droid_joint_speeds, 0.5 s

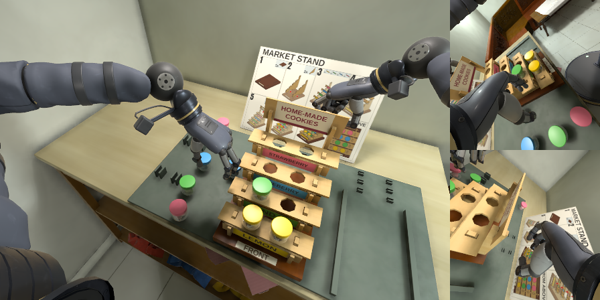R joints 90 21 -83 57 111 -68 -44, 661 -60 1000, 0 0 -100, 26 97 0, 26, tips 16 19 107, 16 75 108, 6 43 74, -10 40 66, -21 39 60. L joints 105 63 -109 114 -58 56 128, 429 184 961, 0 0 -100, 2 100 0, 59, tips 15 -10 125, 24 -83 126, 6 -84 126, -10 -41 66, -21 -39 59. Torso joints 661. Base. Head 22 46. Camera 125 31 1374, 64 26 -72, 38 -93 0

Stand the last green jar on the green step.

[0.00, 0.00, 0.00, 0.00, 0.00, 0.00, 0.00, 0.73, 0.000, 0.000, 0.000, 0.000, 0.000, 0.000, 0.000, 0.000, 0.000, 0.000, 0.000, 0.000, 0.000, 0.000, 0.000, -0.22, 0.34, -0.08, -0.11, -0.07, -0.10, -0.30, 0.39, 0.000, 0.000, 0.000, 0.000, 0.000, 0.000, 0.000, 0.000, 0.000, 0.000, 0.000, 0.000, 0.000, 0.000, 0.000, 0.000, 0.000, 0.000, 0.000, 0.00, 0.00]
